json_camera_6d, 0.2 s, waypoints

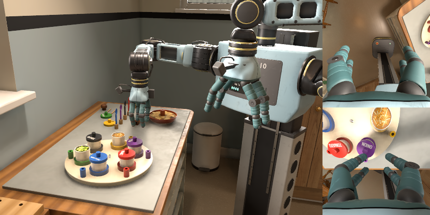R -78 49 1079, -1 95 33, 21 -32 93, 38, tips 18 -27 131, 19 27 131, -19 26 131, -19 -26 131. L 172 12 667, -2 94 33, -67 -25 69, 112, tips 19 66 131, 19 -66 131, -19 -66 131, -19 66 131. Base. Camera 561, 2 -94 -33
{"right": {"position": [-0.078, 0.049, 1.079], "rotation": [-0.979, -0.079, 0.190, 0.206, -0.317, 0.926], "gripper": 0.038, "thumb": [0.018, -0.027, 0.131], "index": [0.019, 0.027, 0.131], "middle": [-0.019, 0.026, 0.131], "ring": [-0.019, -0.026, 0.131]}, "left": {"position": [0.172, 0.012, 0.667], "rotation": [-0.738, 0.210, -0.641, -0.675, -0.254, 0.693], "gripper": 0.112, "thumb": [0.019, 0.066, 0.131], "index": [0.019, -0.066, 0.131], "middle": [-0.019, -0.066, 0.131], "ring": [-0.019, 0.066, 0.131]}, "base": [0.000, 0.000, 0.000]}

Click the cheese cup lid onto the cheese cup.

{"right": {"position": [-0.086, 0.023, 1.150], "rotation": [-0.838, -0.160, 0.521, 0.545, -0.271, 0.793], "gripper": 0.038, "thumb": [0.018, -0.027, 0.131], "index": [0.019, 0.028, 0.131], "middle": [-0.019, 0.026, 0.131], "ring": [-0.019, -0.027, 0.131]}, "left": {"position": [0.172, 0.012, 0.666], "rotation": [-0.738, 0.209, -0.642, -0.675, -0.254, 0.693], "gripper": 0.112, "thumb": [0.019, 0.066, 0.131], "index": [0.019, -0.066, 0.131], "middle": [-0.019, -0.066, 0.131], "ring": [-0.019, 0.066, 0.131]}, "base": [0.000, 0.000, 0.000]}
